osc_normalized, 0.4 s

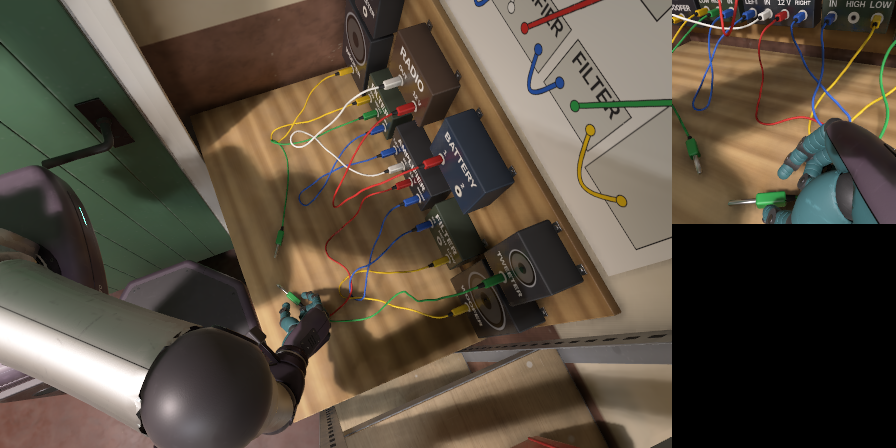R 403 -114 33, -8 63 -77, 99 13 0, 15, tips 14 26 124, 15 68 125, 7 44 74, -10 40 66, -21 39 60. Base. Camera 404 -233 892, 15 27 -95, 92 -38 4

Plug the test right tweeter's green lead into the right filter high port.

[-0.001, 0.010, -0.072, 0.000, 0.000, 0.000, 0.68, 0.000, 0.000, 0.000, 0.000, 0.000, 0.000, 0.000, 0.000, 0.000, 0.000, 0.000, 0.000, 0.000, 0.000, 0.000, 0.000, 0.000, 0.000]
